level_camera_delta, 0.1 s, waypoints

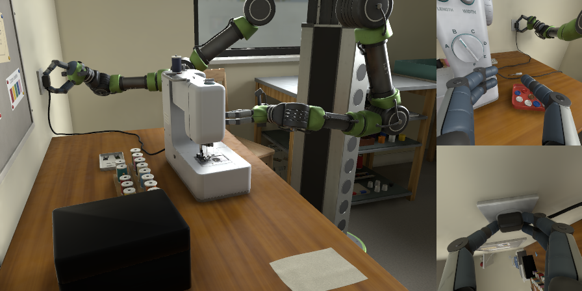R -611 211 1297, -56 9 -82, 7 100 6, 33, tips 0 -23 142, 12 27 145, -12 28 145. L 26 310 1163, -99 8 10, 11 9 99, 39, tips 0 29 145, 12 -28 146, -12 -28 146. Base. Camera 433, 0 34 94, 100 0 0

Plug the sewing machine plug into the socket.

R497504499500500500507t500496500i500504500m500504500 L498501500500501500499i500500500m500500500 B500500500
